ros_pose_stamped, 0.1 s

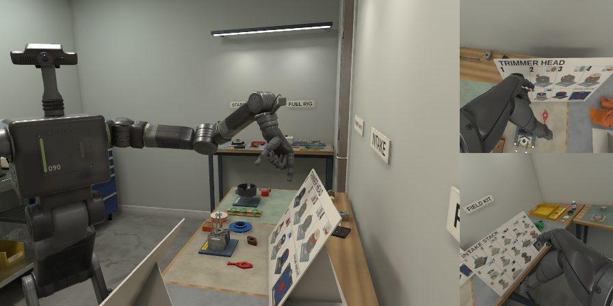R 461 -304 1180, 41 71 -57, 86 -50 0, 96, tips 15 -12 123, 21 106 124, 4 106 125, -13 107 122, -28 104 102. L 601 427 1173, 14 -61 -78, -43 -75 50, 72, tips 15 12 123, 15 -105 124, 6 -44 74, -10 -40 66, -22 -39 59. Base. Camera 1190 -290 1420, -72 66 -20, 68 73 -3
right_pose: {position: {x: 0.4610, y: -0.3039, z: 1.1797}, orientation: {x: -0.769, y: -0.441, z: -0.399, w: 0.232}}
right_gripper: {position: 0.0960}
right_thumb: {thumb_x: 0.0150, thumb_y: -0.0121, thumb_z: 0.1231}
right_index: {index_x: 0.0211, index_y: 0.1056, index_z: 0.1242}
right_middle: {middle_x: 0.0040, middle_y: 0.1063, middle_z: 0.1253}
right_ring: {ring_x: -0.0125, ring_y: 0.1067, ring_z: 0.1216}
right_little: {little_x: -0.0281, little_y: 0.1044, little_z: 0.1022}
left_pose: {position: {x: 0.6007, y: 0.4275, z: 1.1731}, orientation: {x: 0.925, y: -0.188, z: 0.137, w: 0.301}}
left_gripper: {position: 0.0721}
left_thumb: {thumb_x: 0.0153, thumb_y: 0.0124, thumb_z: 0.1228}
left_index: {index_x: 0.0152, index_y: -0.1054, index_z: 0.1236}
left_middle: {middle_x: 0.0060, middle_y: -0.0439, middle_z: 0.0743}
left_ring: {ring_x: -0.0099, ring_y: -0.0404, ring_z: 0.0664}
left_little: {little_x: -0.0216, little_y: -0.0392, little_z: 0.0592}
base: {forward: 0.0000, left: 0.0000, turn_left: 0.000}

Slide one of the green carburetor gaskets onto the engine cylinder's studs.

right_pose: {position: {x: 0.4603, y: -0.3037, z: 1.1801}, orientation: {x: -0.769, y: -0.441, z: -0.400, w: 0.232}}
right_thumb: {thumb_x: 0.0149, thumb_y: -0.0120, thumb_z: 0.1231}
left_pose: {position: {x: 0.6000, y: 0.4280, z: 1.1731}, orientation: {x: 0.925, y: -0.188, z: 0.137, w: 0.300}}
left_gripper: {position: 0.0720}
left_thumb: {thumb_x: 0.0153, thumb_y: 0.0126, thumb_z: 0.1228}
left_index: {index_x: 0.0157, index_y: -0.1057, index_z: 0.1238}
left_middle: {middle_x: 0.0057, middle_y: -0.0435, middle_z: 0.0748}
left_ring: {ring_x: -0.0099, ring_y: -0.0403, ring_z: 0.0659}
left_little: {little_x: -0.0213, little_y: -0.0393, little_z: 0.0593}
base: {forward: -0.0177, left: 0.0336, turn_left: 0.109}
